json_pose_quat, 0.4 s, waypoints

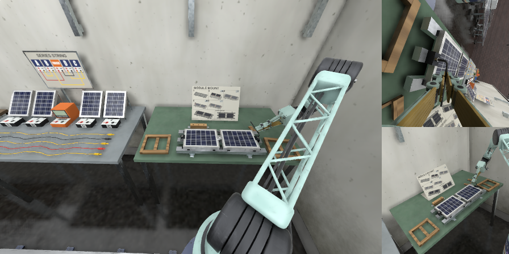R 322 -715 941, 47 74 -47, 19 44 88, 5. Base. Camera 45 156 1605, 59 -49 -64, -64 -77 0
{"arm": {"position": [0.322, -0.715, 0.941], "rotation": [0.163, 0.208, 0.832, 0.488], "gripper": 0.005}, "base": [0.000, 0.000, 0.000]}

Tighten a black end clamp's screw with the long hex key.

{"arm": {"position": [0.326, -0.717, 0.935], "rotation": [0.140, 0.227, 0.827, 0.496], "gripper": 0.000}}
